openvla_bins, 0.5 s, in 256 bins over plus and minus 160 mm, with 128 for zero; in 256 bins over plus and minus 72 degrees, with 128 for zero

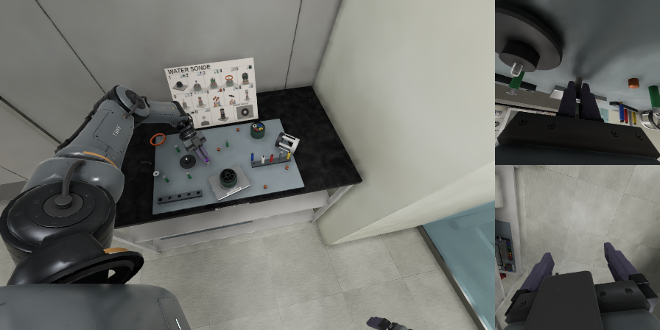R 414 521 602, 0 51 86, 58 70 -41, 94. L -197 -28 947, 46 80 38, 74 -58 34, 12. Base. Head 55 59. Camera 1621, 0 -51 -86

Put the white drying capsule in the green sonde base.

128 128 128 128 128 128 255 129 128 128 131 126 129 88 128 128 128 128 128
